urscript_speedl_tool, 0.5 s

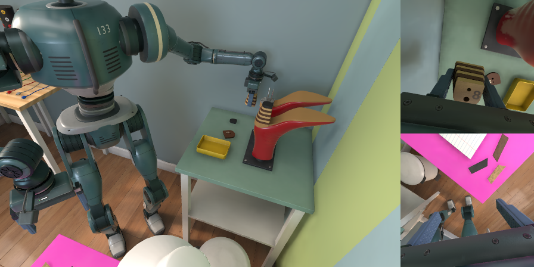R -335 531 299, 0 100 0, -84 0 -54, 110. L 272 579 961, 0 100 1, -35 1 -94, 54. Base. Camera 731, 2 64 77, 100 -3 0

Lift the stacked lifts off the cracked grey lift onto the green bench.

speedl(in_tool([0.000, 0.000, 0.000, 0.00, 0.00, 0.00]), a=5) # right
rq_move(0) # right
speedl(in_tool([0.000, 0.000, 0.101, 0.00, 0.00, 0.00]), a=5) # left
rq_move(154) # left
set_base([0.000, 0.000, 0.000])
